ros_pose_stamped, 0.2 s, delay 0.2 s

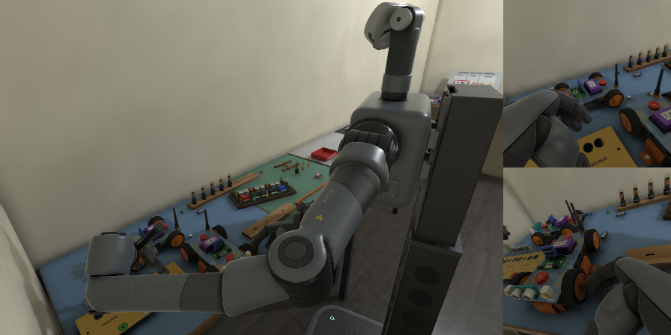R 312 234 39, 12 80 -58, 95 -27 -18, 67, tips 17 5 123, 27 88 125, 6 89 124, -13 40 67. L 500 469 122, -15 -44 -89, -95 31 0, 68, tips 17 -4 124, 27 -89 124, 6 -88 124, -13 -40 66. Base. Camera 5 802 632, 46 -78 -42, -87 -50 -4
right_pose: {position: {x: 0.3119, y: 0.2343, z: 0.0391}, orientation: {x: -0.733, y: -0.504, z: -0.310, w: 0.335}}
right_gripper: {position: 0.0668}
right_thumb: {thumb_x: 0.0168, thumb_y: 0.0049, thumb_z: 0.1235}
right_index: {index_x: 0.0273, index_y: 0.0879, index_z: 0.1248}
right_middle: {middle_x: 0.0056, middle_y: 0.0885, middle_z: 0.1244}
right_ring: {ring_x: -0.0131, ring_y: 0.0402, ring_z: 0.0667}
left_pose: {position: {x: 0.5005, y: 0.4688, z: 0.1220}, orientation: {x: 0.570, y: -0.786, z: 0.138, w: 0.194}}
left_gripper: {position: 0.0682}
left_thumb: {thumb_x: 0.0172, thumb_y: -0.0040, thumb_z: 0.1238}
left_index: {index_x: 0.0274, index_y: -0.0889, index_z: 0.1242}
left_middle: {middle_x: 0.0056, middle_y: -0.0884, middle_z: 0.1242}
left_ring: {ring_x: -0.0131, ring_y: -0.0401, ring_z: 0.0663}
base: {forward: 0.0000, left: 0.0000, turn_left: 0.000}

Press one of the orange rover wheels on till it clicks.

right_pose: {position: {x: 0.3107, y: 0.2458, z: 0.0368}, orientation: {x: -0.732, y: -0.506, z: -0.309, w: 0.337}}
right_gripper: {position: 0.0669}
right_thumb: {thumb_x: 0.0171, thumb_y: 0.0046, thumb_z: 0.1235}
right_index: {index_x: 0.0275, index_y: 0.0888, index_z: 0.1249}
right_middle: {middle_x: 0.0056, middle_y: 0.0887, middle_z: 0.1244}
right_ring: {ring_x: -0.0131, ring_y: 0.0407, ring_z: 0.0667}
left_pose: {position: {x: 0.5008, y: 0.4697, z: 0.1213}, orientation: {x: 0.570, y: -0.786, z: 0.139, w: 0.194}}
left_gripper: {position: 0.0678}
left_thumb: {thumb_x: 0.0175, thumb_y: -0.0044, thumb_z: 0.1237}
left_index: {index_x: 0.0274, index_y: -0.0892, index_z: 0.1241}
left_middle: {middle_x: 0.0056, middle_y: -0.0886, middle_z: 0.1242}
left_ring: {ring_x: -0.0133, ring_y: -0.0401, ring_z: 0.0660}
base: {forward: 0.0000, left: 0.0000, turn_left: -0.001}
